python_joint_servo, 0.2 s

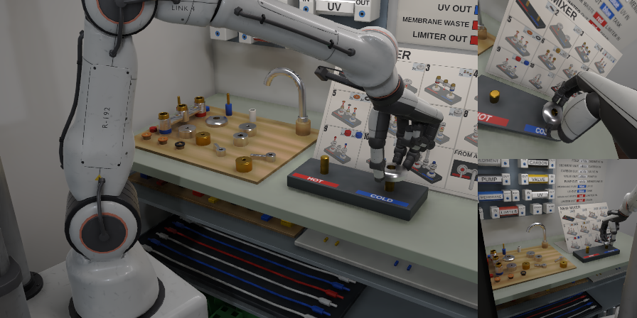R joints 28 5 108 18 42 -58, 605 -200 87, 1 0 -100, 100 0 1, 58, tips 21 22 176, 34 101 178, 9 100 178, -14 60 80, -31 59 72. Torso joints 387. Base. Camera -274 -738 587, 59 68 -43, 74 -67 -4
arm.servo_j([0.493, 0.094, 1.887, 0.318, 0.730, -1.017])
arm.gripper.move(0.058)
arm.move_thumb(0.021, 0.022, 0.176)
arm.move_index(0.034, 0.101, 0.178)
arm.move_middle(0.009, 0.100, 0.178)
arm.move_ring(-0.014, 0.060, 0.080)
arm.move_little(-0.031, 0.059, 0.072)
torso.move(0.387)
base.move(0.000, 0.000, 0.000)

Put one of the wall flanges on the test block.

arm.servo_j([0.493, 0.108, 1.916, 0.361, 0.685, -1.040])
arm.gripper.move(0.043)
arm.move_thumb(0.022, 0.031, 0.176)
arm.move_index(0.033, 0.096, 0.177)
arm.move_middle(0.009, 0.096, 0.177)
arm.move_ring(-0.015, 0.060, 0.079)
